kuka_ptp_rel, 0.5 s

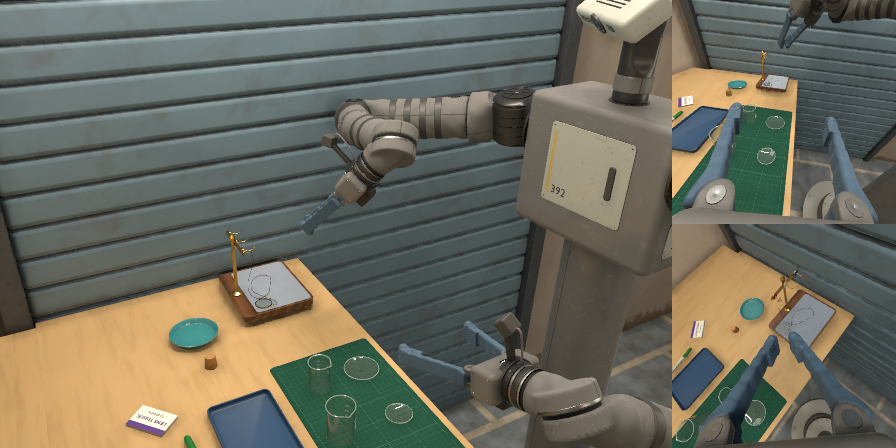R joints 80 51 -76 128 155 163 36, 514 -314 1042, 46 -48 -75, -72 -69 0, 16. L joints 21 36 -21 107 -94 77 -87, 480 68 980, 6 -97 -22, -100 -4 -7, 124. Camera 1010 657 1581, -45 -78 -44, -87 50 0

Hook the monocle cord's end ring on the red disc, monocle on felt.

END
